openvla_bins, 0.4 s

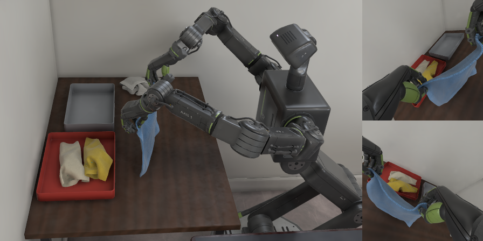R -86 -121 1694, -8 88 46, -99 -11 4, 0, tips 17 48 121, 23 59 125, 4 57 124, -13 54 122, -28 55 109. L -145 17 1554, 3 69 72, 92 27 -30, 0, tips 18 -45 122, 26 -57 125, 4 -52 123, -12 -51 122, -28 -53 109. Base. Camera 1935, 6 -83 -56

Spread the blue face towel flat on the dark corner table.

124 129 132 126 114 118 0 128 128 128 128 127 127 128 128 128 128 128 128 128 128 128 126 111 115 114 142 144 0 128 128 128 128 128 128 128 128 128 128 128 128 128 128 128 128 128 128
